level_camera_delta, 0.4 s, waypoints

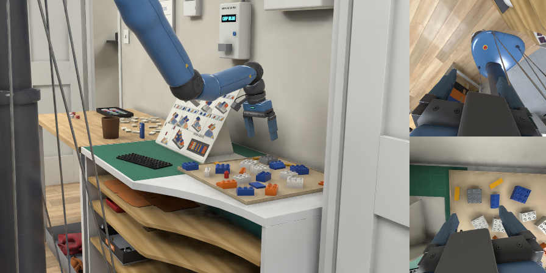R 203 335 1736, 21 97 13, 67 -4 -74, 94. L -573 351 1535, -2 100 -8, 90 -1 -43, 94. Base. Camera 451, 0 19 98, 100 -1 0

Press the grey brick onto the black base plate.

R533561526512518492466 L500500500 B500500500
